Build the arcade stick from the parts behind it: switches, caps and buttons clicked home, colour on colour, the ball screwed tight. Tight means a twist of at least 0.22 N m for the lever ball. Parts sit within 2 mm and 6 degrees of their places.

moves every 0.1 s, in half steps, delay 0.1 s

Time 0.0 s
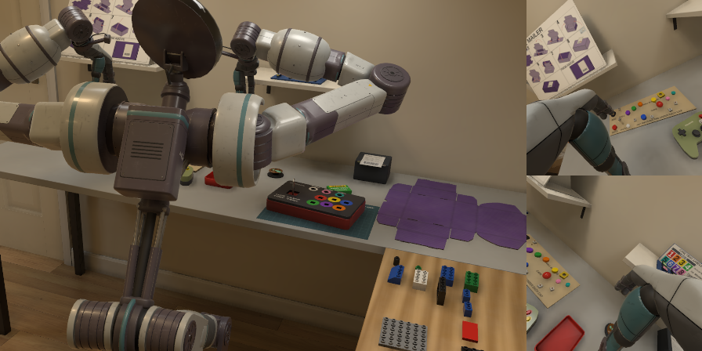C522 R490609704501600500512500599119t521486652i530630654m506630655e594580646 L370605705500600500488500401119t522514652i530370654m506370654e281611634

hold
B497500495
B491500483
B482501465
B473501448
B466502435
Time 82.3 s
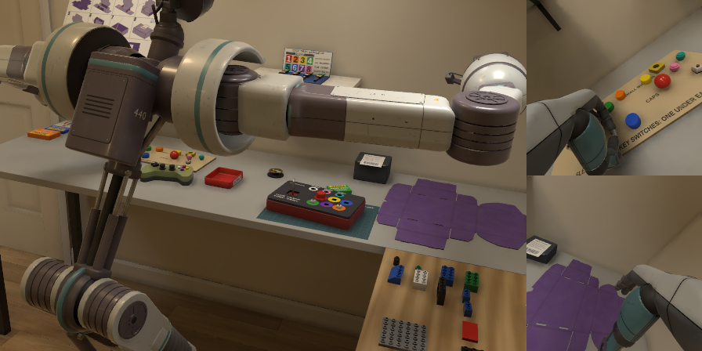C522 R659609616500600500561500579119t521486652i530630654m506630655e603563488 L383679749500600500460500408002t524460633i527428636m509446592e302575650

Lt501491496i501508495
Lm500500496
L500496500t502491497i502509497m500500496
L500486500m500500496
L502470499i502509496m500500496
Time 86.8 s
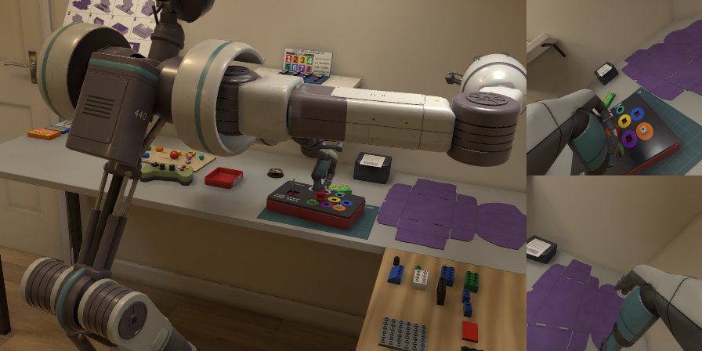C522 R659609616500600500561500579119t521486652i530630654m506630655e603563488 L554660633499600500455500411001t525458633i528429635m509445579e446610675

L509544495
L500526500
L501510502
hold
L500500500
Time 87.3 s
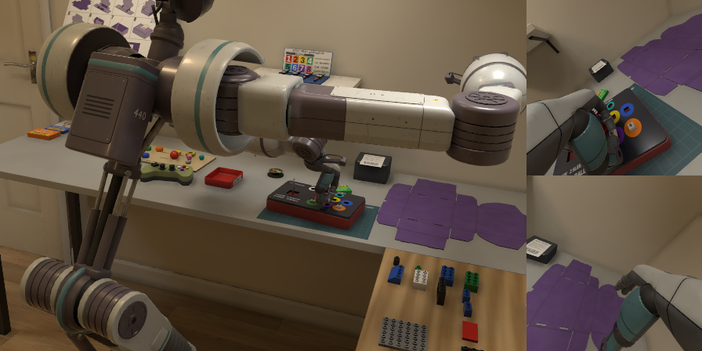C522 R659609616500600500561500579119t521486652i530630654m506630655e603563488 L556668632500600500455500411001t525458633i528429635m509445579e448614672

hold
hold
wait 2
L499500504500494500500
L500502506500490500500
L500506506
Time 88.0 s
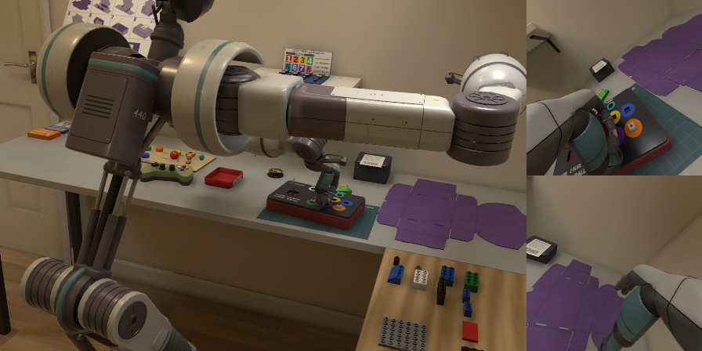C522 R659609616500600500561500579119t521486652i530630654m506630655e603563488 L556668633500600500457500410001t525458633i528429635m509445579e448614672

L501506502
L500508500
L500506500
L500508500
L500506500
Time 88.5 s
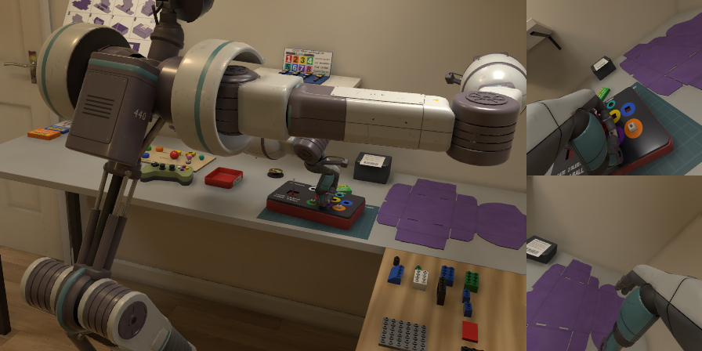C522 R659609616500600500561500579119t521486652i530630654m506630655e603563488 L556669633500600500459500409001t525458633i528429635m509445579e448616671

hold
L500502500
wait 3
Lt501495499i500504498
Lt499500500i500501500
Lt500501500i500499500
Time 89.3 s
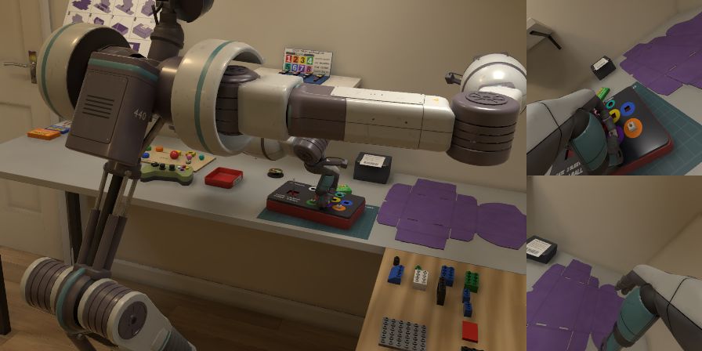C522 R659609616500600500561500579119t521486652i530630654m506630655e603563488 L556670633500600500459500409002t525459633i528429635m509445579e448616671

hold
Lt501500499i500498500
Lt501501499
Lt500504499i499494500m500500501
Lt500505500i499491501m500501506
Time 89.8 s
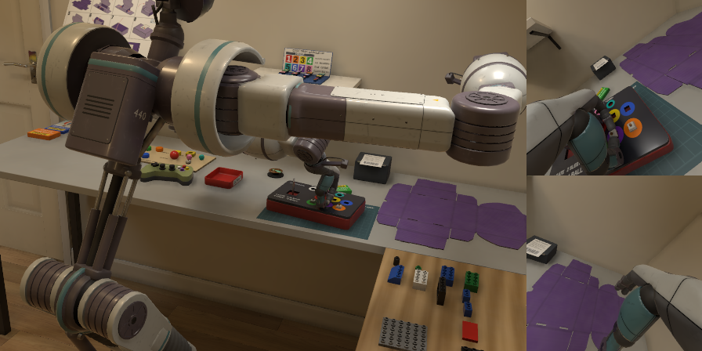C522 R659609616500600500561500579119t521486652i530630654m506630655e603563488 L556670633500600500459500409005t525461633i528427635m509445579e448616671

Lt499503501i498491501m500500507
Lt499500501i498493501m500500507
Lt499498501m500500507
Lt500498500m500501506
L500496500i499499501m500500505
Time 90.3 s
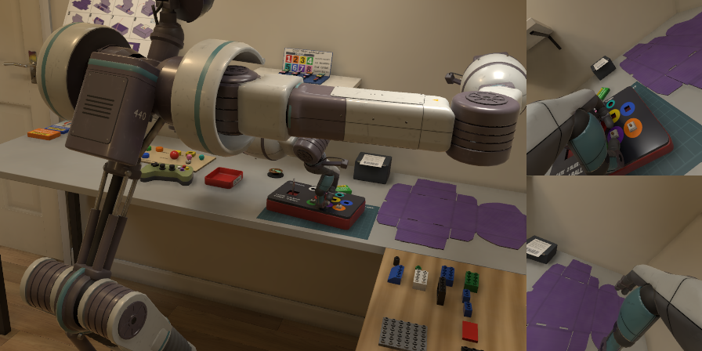C522 R659609616500600500561500579119t521486652i530630654m506630655e603563488 L556670633500600500459500409012t524464634i526418635m509445589e448616671

L500486500i499498500
L498476494t500496498i500504498m500500499e508486504
L494474481t501492497i502508497m500501496e511486501
L490482474t500501500i500500501m500500501
L490492476t500505502i500498502
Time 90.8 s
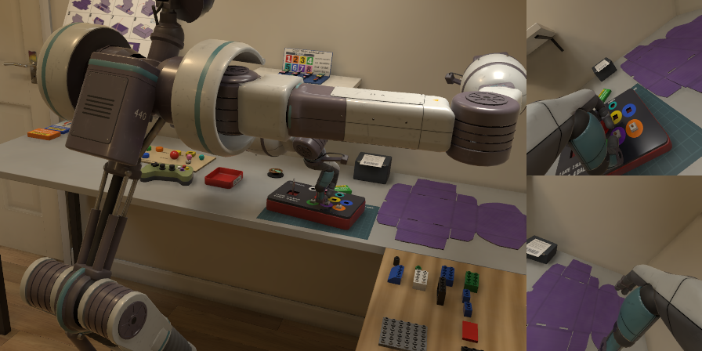C522 R659609616500600500561500579119t521486652i530630654m506630655e603563488 L555666631500600500459500409003t525458631i527422633m509446590e449614672

L493500485t500502500i500501500m500500501
Lt500502501i500501500m500500501
hold
L500500500t500501501
hold
hold
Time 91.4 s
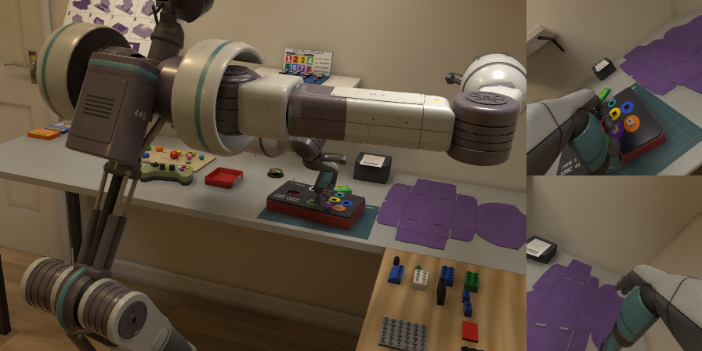C522 R659609616500600500561500579119t521486652i530630654m506630655e603563488 L554665628500600500459500409009t524463633i526421635m509446593e450615671

L500506500
L500516500
L500526500
L500532500
L499534498
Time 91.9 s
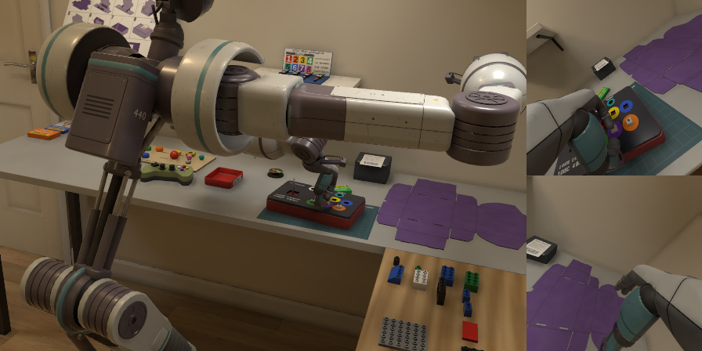C522 R659609616500600500561500579119t521486652i530630654m506630655e603563488 L554667628501600500459501409009t524463633i527422633m509446593e449616670

L499534498i499499504
L499532496i499499504
L499532496
L498532494497500505500i499498506
Le503504497
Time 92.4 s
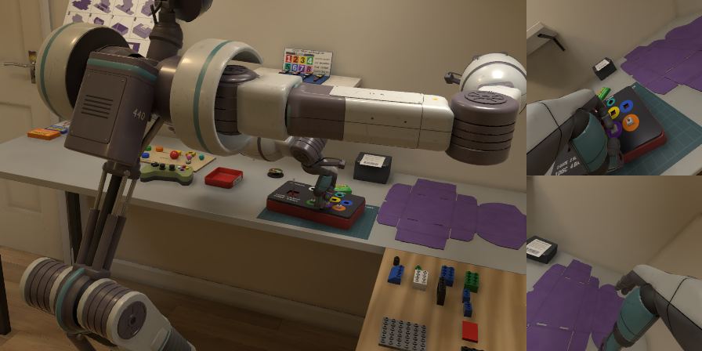C522 R658609616500600500561500579119t521486652i530630654m506630655e603563489 L554668629502600501460502409008t524463633i527423630m509446593e449617670

Li499497507
Li499497508
Li498496509
L500524494t500502500i498491511
L498514494i497490511
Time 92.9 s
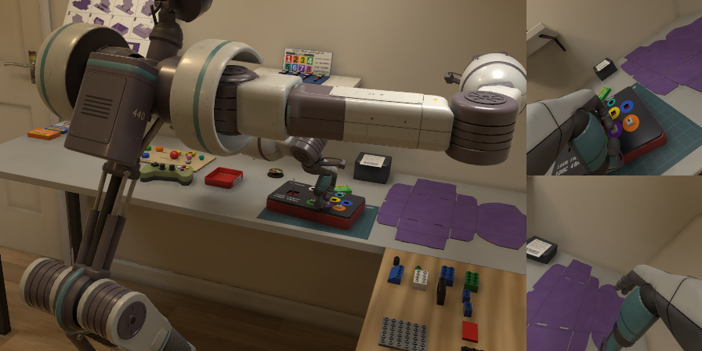C522 R658609615500600500561500579119t521486652i530630654m506630655e603563488 L554668629503600502460503408008t524463633i527423632m509446593e449616671

L495492497497502505500i497489510
L491462505501502504500i498490507
L474440525i498491504e483464526
L449430545501502502500i500499498e454458542
L424448564i502505494e420464552
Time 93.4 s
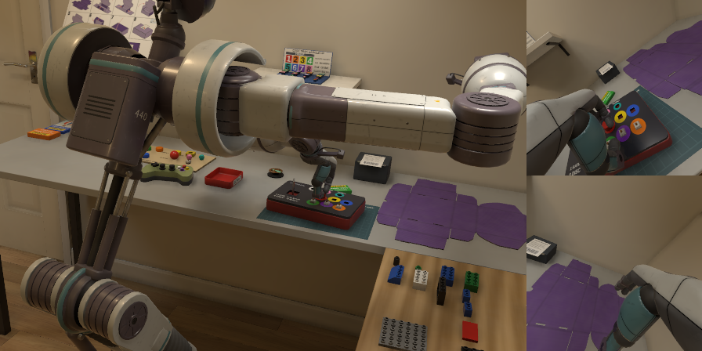C522 R659609616500600500561500579119t521486652i530630654m506630655e603563488 L551659631501600503459503409015t524465633i524412642m509446593e449613673

L410472574500502500500i502506494e395478552
L407490579500502500500i501504496e383482549
L407498579e377484543
L407500579499504503500e375482535
L407500579e370480528
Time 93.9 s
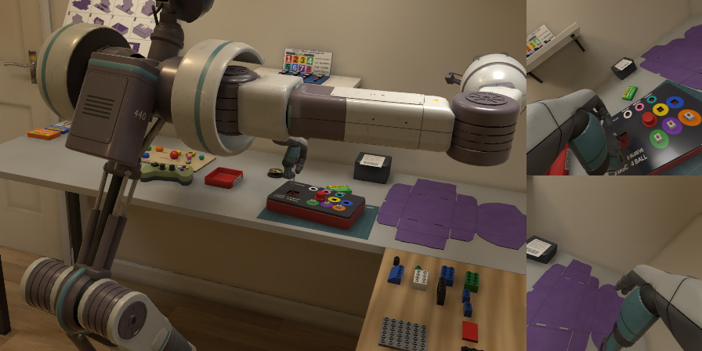C522 R659609616500600500561500579119t521486652i530630654m506630655e603563488 L529653650501600503457503410012t525465633i526419635m509446593e423606685

L406502580e369476522
L406502580500502500500e368476514
L407500579500504500500e366476506
L407500579e368474499
L406500580e370470493
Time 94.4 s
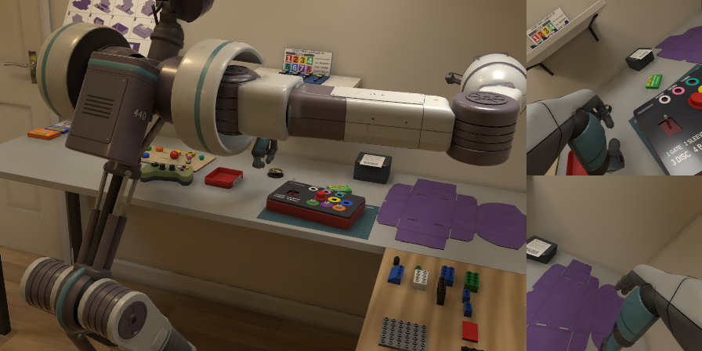C522 R659609616500600500561500579119t521486652i530630654m506630655e603563488 L506653670501600503454503411012t525465633i526419635m509446593e391601690

L405502578498502501500e371470484
L407500579e371472477
L407500579500504500500e378468471
L406502580e385468467
L406500580500502500500e390466463
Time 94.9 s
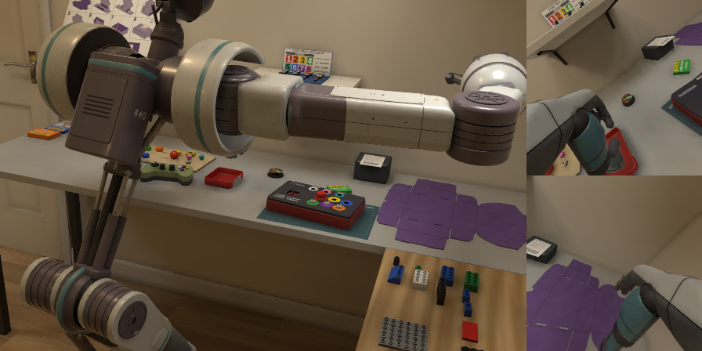C522 R659609616500600500561500579119t521486652i530630654m506630655e603563488 L483653689501600503452503412012t525465633i526419635m509446593e359593686

L406502580500502500500e397468459
L407498579e405468457
L407498579500502500500e415468455
L407502577e419470454
L406500580500502500500e422470453
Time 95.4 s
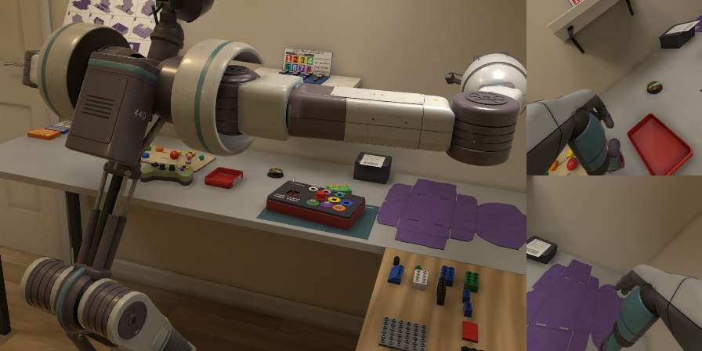C522 R659609616500600500561500579119t521486652i530630654m506630655e603563488 L459653709500600503450502413012t525465633i526419635m509446593e334585677

L406500580500504500500e431472454
L406500580e440478456
L407500579499502498500e447480458
L407500579499502498500e455476464
L407502579500502500500
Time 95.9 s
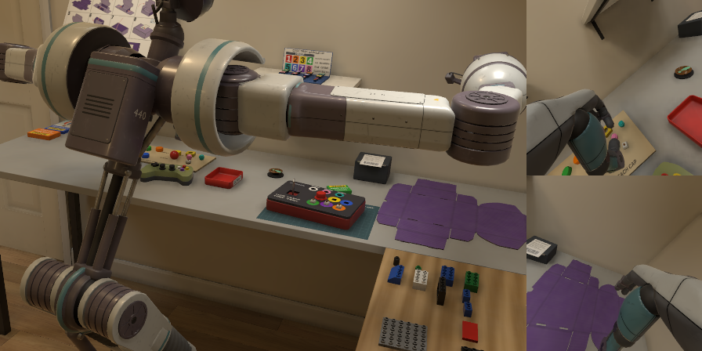C522 R659609616500600500561500579119t521486652i530630654m506630655e603563488 L436653729501600502448502414012t525465633i526419635m509446593e317579666

L406500580500502500500
L407500577500502500500
L407500577502504499500
L407500579
L406500580500502500500
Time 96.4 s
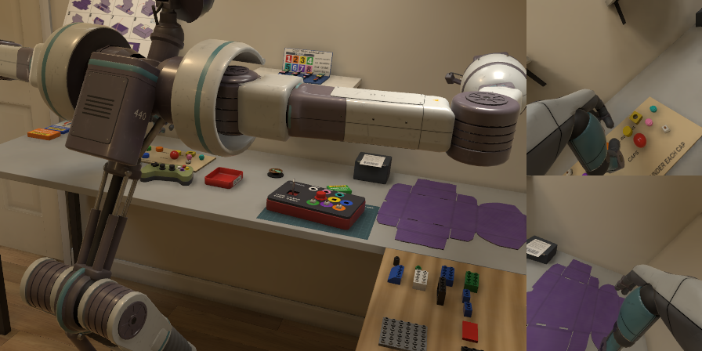C522 R659609616500600500561500579119t521486652i530630654m506630655e603563488 L413653749501600502446503416012t525465633i526419635m509446593e310575659

L406500580500502500500
L407498579e497494497
L407500577502502499500e504494505
L409502577502504499500e506496506
L407508577504504501500
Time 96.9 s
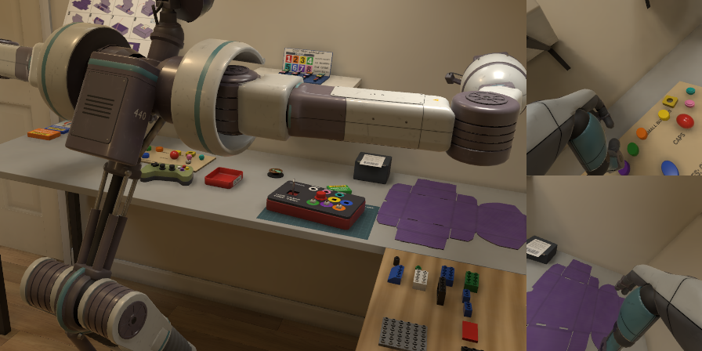C522 R659609616500600500561500579119t521486652i530630654m506630655e603563488 L390653769501600502444503417012t524465633i526419635m509446593e308574658

L414524573508502500500
L422548564511502496500
L442570548508502498500
L464574532501502502500
L484564517493500504500
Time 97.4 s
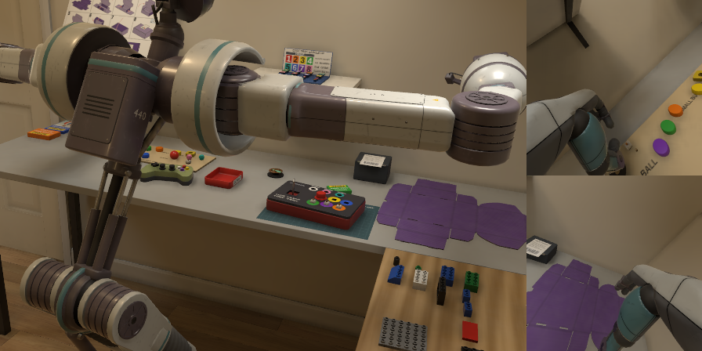C522 R659609616500600500561500579119t521486652i530630654m506630655e603563488 L371663785503600507442508419012t524465633i526419635m509446593e312578661

L496548508489500505500
L501526504489500505500
hold
hold
hold
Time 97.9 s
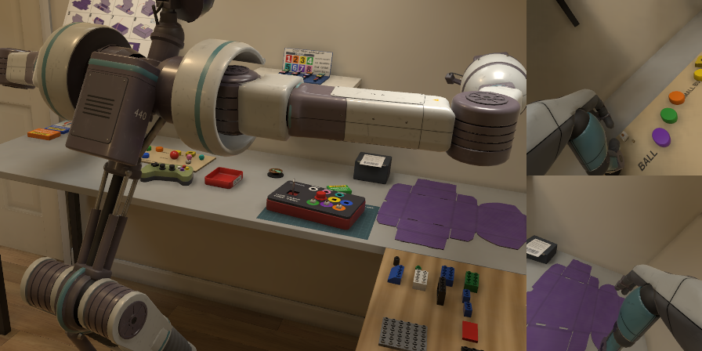C522 R659609616500600500561500579119t521486652i530630654m506630655e603563488 L370672786500600500442500419012t524465633i526419635m509446593e318583666

hold
hold
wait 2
L507510496
L513520489500498500500
L515532489e503500501
